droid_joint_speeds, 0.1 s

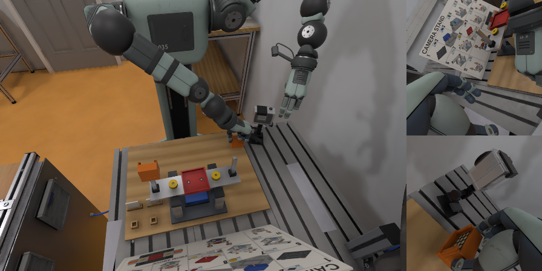R joints 108 -10 48 88 9 -8 -69, 411 175 79, 0 0 -100, 6 100 0, 25, tips 13 13 105, 13 64 105, 5 37 58, -9 34 52. L joints 171 42 -9 126 9 -11 -62, 436 294 224, 0 1 -100, -86 52 0, 44, tips 13 -11 104, 20 -68 105, 5 -68 105, -8 -34 55. Torso joints 745. Base. Camera 844 -40 635, -65 13 -75, 20 98 0

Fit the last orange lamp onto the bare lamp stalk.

[0.61, 0.19, 0.34, 0.25, 0.20, -0.34, 0.31, 0.87, 0.000, 0.000, 0.000, 0.000, 0.000, 0.000, 0.000, 0.000, -0.016, 0.000, 0.000, -0.015, 0.00, 0.00, 0.00, 0.00, 0.00, 0.00, 0.00, 0.45, 0.000, 0.000, 0.000, 0.000, 0.000, 0.000, 0.000, 0.000, 0.000, 0.000, 0.000, 0.000, 0.001, 0.000, 0.000, 0.00]
